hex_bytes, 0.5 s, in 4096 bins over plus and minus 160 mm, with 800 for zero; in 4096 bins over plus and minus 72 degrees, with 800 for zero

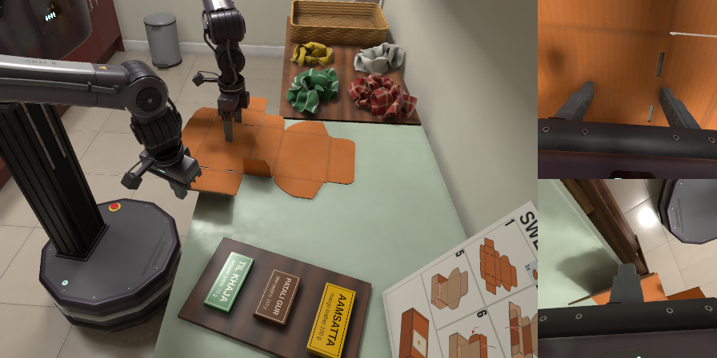R -183 585 589, 4 98 20, -88 -6 47, 0. L -91 626 892, 0 100 0, 20 0 98, 85. Base. Camera 641, 1 68 74, 100 -1 0

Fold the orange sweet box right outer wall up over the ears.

5358CF7E8850902804FF3800800800800800800396800802801
